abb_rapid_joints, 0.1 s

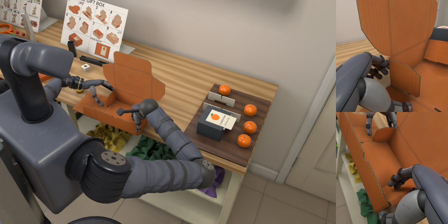R joints 56 24 -75 108 50 -61 27, 449 63 857, -7 9 -99, 59 81 3, 53, tips 16 15 124, 23 81 125, 7 84 125, -10 40 64, -21 39 58. L joints 1 33 12 88 98 -65 -34, 500 306 827, 10 -71 -69, -89 25 -38, 74, tips 26 -6 125, 20 -98 125, 4 -92 125, -12 -89 122, -27 -90 109. Torso joints 672. Base. Camera -170 -604 1815, 56 45 -70, 64 -77 2
T_ROB_R: MoveAbsJ [56.3,24.5,-74.6,108.5,49.7,-61.4,27.4], vmax, fine, tool0;
T_ROB_R: g_MoveTo 52.8;
T_ROB_R: Set_thumb [15.6,14.9,124.0];
T_ROB_R: Set_index [23.4,81.1,125.2];
T_ROB_R: Set_middle [7.2,84.3,125.2];
T_ROB_R: Set_ring [-9.6,39.9,63.6];
T_ROB_R: Set_little [-21.0,39.3,57.7];
T_ROB_L: MoveAbsJ [0.8,33.2,12.1,87.9,98.5,-64.8,-33.9], vmax, fine, tool0;
T_ROB_L: g_MoveTo 73.7;
T_ROB_L: Set_thumb [25.5,-6.4,125.1];
T_ROB_L: Set_index [20.0,-97.8,125.1];
T_ROB_L: Set_middle [4.3,-92.4,125.1];
T_ROB_L: Set_ring [-12.5,-89.1,121.8];
T_ROB_L: Set_little [-27.1,-90.3,108.8];
Set_torso [672.3];
Set_base [0.0,0.0,0.0];

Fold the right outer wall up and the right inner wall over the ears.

T_ROB_R: MoveAbsJ [59.1,23.0,-75.7,103.5,55.6,-60.0,17.8], vmax, fine, tool0;
T_ROB_R: g_MoveTo 51.5;
T_ROB_R: Set_thumb [15.1,13.4,124.0];
T_ROB_R: Set_index [24.2,80.6,125.3];
T_ROB_R: Set_middle [6.2,79.9,125.5];
T_ROB_R: Set_ring [-9.6,39.9,65.6];
T_ROB_R: Set_little [-20.8,39.4,59.5];
T_ROB_L: MoveAbsJ [0.7,32.7,11.8,87.0,98.3,-64.8,-35.4], vmax, fine, tool0;
T_ROB_L: g_MoveTo 78.1;
T_ROB_L: Set_thumb [15.0,-0.4,124.1];
T_ROB_L: Set_index [21.4,-93.5,125.8];
T_ROB_L: Set_middle [4.3,-92.6,125.1];
T_ROB_L: Set_ring [-12.5,-88.9,121.8];
T_ROB_L: Set_little [-27.1,-90.2,109.0];
Set_base [-0.1,0.0,0.0];
